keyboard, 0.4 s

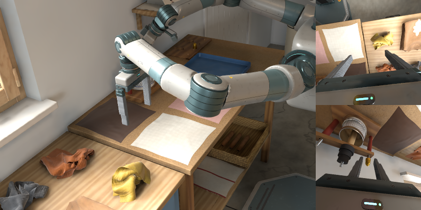R -164 766 1606, -62 76 16, -24 0 -97, 42. L -130 763 1157, 0 100 0, -53 0 -85, 128. Base. Camera 990, -4 54 84, 100 7 0

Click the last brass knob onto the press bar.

R> d78 f1 w31 e5
